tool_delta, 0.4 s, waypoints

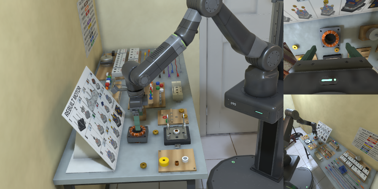R -78 732 1136, 1 100 0, 8 0 100, 101. Base. Camera 826, -4 47 88, 100 9 0

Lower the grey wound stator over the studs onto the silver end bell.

R513499508501501501500 B500500500
